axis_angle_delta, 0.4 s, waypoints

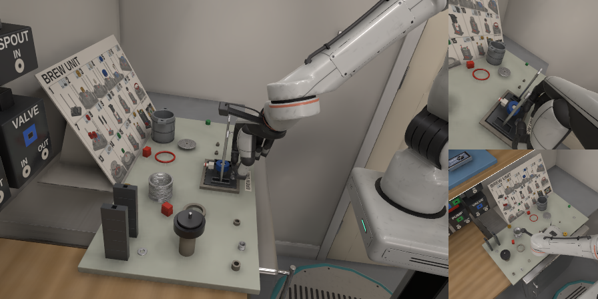R 516 57 903, 13 3 -99, 21 -98 0, 12, tips 24 43 154, 25 90 156, 9 62 105, -14 56 92, -31 56 81. Base. Camera 497 716 1342, 7 -86 -51, -98 -15 12

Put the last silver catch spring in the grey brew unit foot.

position: -0.2 0.8 0.7; rotation: 0.76 -0.14 0.64 0.2; gripper: 1.2; thumb: 0.0 0.0 0.0; index: 0.0 0.0 0.0; middle: 0.0 0.0 0.1; ring: -0.1 0.1 0.2; little: 0.1 0.0 0.3
base: 0.0 0.0 0.0
